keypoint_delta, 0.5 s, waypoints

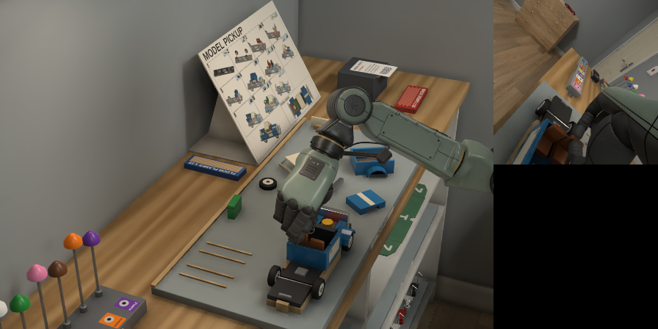R 82 845 1194, -21 98 3, -51 -8 -86, 0, tips 23 43 128, 25 65 131, 8 54 76, -13 51 67. Camera 937, -1 50 87, 100 2 0

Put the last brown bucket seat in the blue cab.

R500506500500499499499499499t501505498i501494497m500499501r500500500
